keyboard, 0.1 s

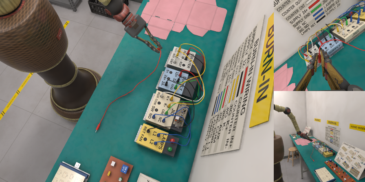R 68 732 539, 70 59 -40, -69 42 -60, 10. Base. Camera 895, -4 92 39, 100 5 0

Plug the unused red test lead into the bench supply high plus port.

> d5 r2 s17 k6 q2 l2 x4
